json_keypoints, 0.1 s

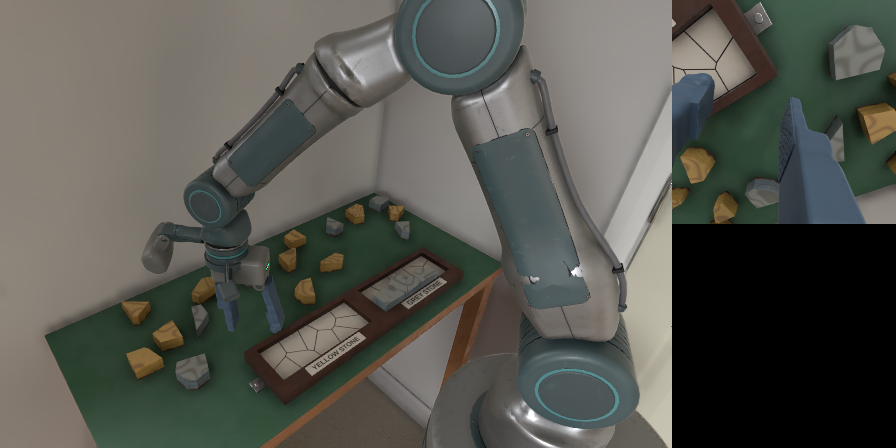R 509 90 76, -1 -2 -100, 89 45 -1, 61. Base. Camera 98 477 643, 42 -72 -55, -84 -53 5
{"arm": {"points": [509.6, 92.3, 195.7, 472.7, 72.3, 76.3, 544.6, 108.5, 75.1]}, "base": [0.0, 0.0, 0.000]}

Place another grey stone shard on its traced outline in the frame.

{"arm": {"points": [541.8, 146.8, 183.3, 508.9, 122.2, 63.5, 574.7, 168.7, 63.0]}, "base": [0.0, 0.1, 0.000]}
